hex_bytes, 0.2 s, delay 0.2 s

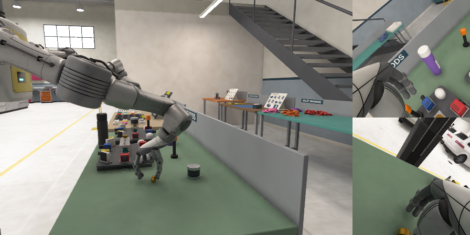R -102 322 767, 0 100 0, -98 0 22, 44, tips 14 20 134, 26 81 135, 7 81 135, -11 44 71. L -270 90 1389, 0 100 0, -100 0 5, 45, tips 14 -20 134, 26 -81 136, 7 -82 136, -11 -43 71. Base. Camera 349, 0 15 99, 100 1 0

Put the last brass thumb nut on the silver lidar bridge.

7FD82E7E480080080093080080080080080080080080080080080080080080080080080080091B800800800800800800800800800800800800800800800
